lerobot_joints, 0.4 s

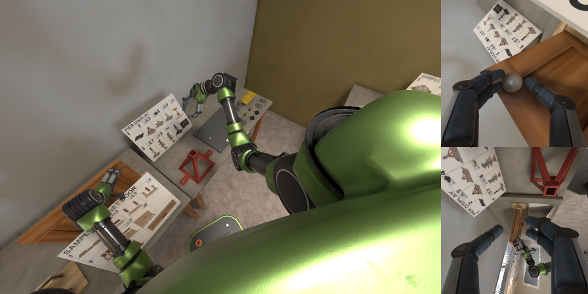R joints 11 30 88 54 -79 167, 675 -160 373, -1 63 -77, -91 -33 -27, 36, tips 0 -27 146, 12 26 146, -12 26 147. L joints 16 -7 123 0 -87 -53, 551 277 283, 82 -31 -49, -26 56 -78, 32, tips 0 25 146, 12 -24 147, -12 -24 147. Torso joints 730. Base. Camera 93 -33 960, 45 -25 -86, -48 -88 0
{"right_j1.pos": 11.1, "right_j2.pos": 29.7, "right_j3.pos": 87.6, "right_j4.pos": 54.3, "right_j5.pos": -79.0, "right_j6.pos": 166.5, "right_grip.pos": 29, "right_thumb_x.pos": 0.0, "right_thumb_y.pos": -27.2, "right_thumb_z.pos": 145.8, "right_index_x.pos": 11.5, "right_index_y.pos": 25.9, "right_index_z.pos": 146.3, "right_middle_x.pos": -11.5, "right_middle_y.pos": 25.9, "right_middle_z.pos": 146.7, "left_j1.pos": 15.6, "left_j2.pos": -7.0, "left_j3.pos": 122.7, "left_j4.pos": 0.0, "left_j5.pos": -87.3, "left_j6.pos": -53.1, "left_grip.pos": 25, "left_thumb_x.pos": 0.0, "left_thumb_y.pos": 25.0, "left_thumb_z.pos": 145.7, "left_index_x.pos": 11.5, "left_index_y.pos": -24.0, "left_index_z.pos": 146.8, "left_middle_x.pos": -11.5, "left_middle_y.pos": -24.2, "left_middle_z.pos": 146.8, "t1.pos": 729.7, "forward.pos": 0.0, "left.pos": 0.0, "turn_left.pos": 0.0}

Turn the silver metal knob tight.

{"right_j1.pos": 11.1, "right_j2.pos": 29.7, "right_j3.pos": 87.6, "right_j4.pos": 54.3, "right_j5.pos": -78.9, "right_j6.pos": 166.5, "right_grip.pos": 28, "right_thumb_x.pos": 0.0, "right_thumb_y.pos": -27.2, "right_thumb_z.pos": 145.9, "right_index_x.pos": 11.5, "right_index_y.pos": 26.4, "right_index_z.pos": 146.2, "right_middle_x.pos": -11.5, "right_middle_y.pos": 26.4, "right_middle_z.pos": 146.6, "left_j1.pos": 18.6, "left_j2.pos": -8.0, "left_j3.pos": 121.7, "left_j4.pos": 6.8, "left_j5.pos": -84.4, "left_j6.pos": -53.5, "left_grip.pos": 18, "left_thumb_x.pos": 0.0, "left_thumb_y.pos": 19.3, "left_thumb_z.pos": 145.2, "left_index_x.pos": 11.5, "left_index_y.pos": -24.1, "left_index_z.pos": 146.9, "left_middle_x.pos": -11.5, "left_middle_y.pos": -17.1, "left_middle_z.pos": 146.9, "t1.pos": 729.7, "forward.pos": 0.0, "left.pos": 0.2, "turn_left.pos": 0.0}
